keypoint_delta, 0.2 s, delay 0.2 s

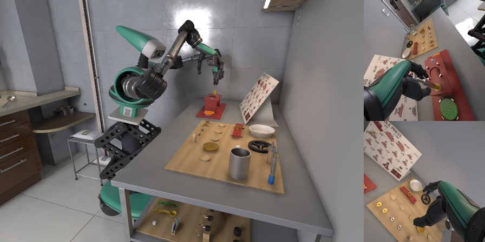R 135 118 1021, 5 100 0, 100 -5 -5, 79, tips 15 0 124, 24 93 126, 7 94 125, -10 40 66, -21 39 60. L 244 252 1488, 0 100 0, 3 0 100, 25, tips 15 -27 124, 24 -67 126, 6 -67 125, -10 -40 63, -21 -39 57. Base. Camera 447, 0 35 94, 100 0 0

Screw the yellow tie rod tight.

R500500500495500500504499500t500500500i500501500m500501500r500500500l500500500 L501500500474500489523500513t500500500i500500500m500500500r500500502l500500502 B500500500
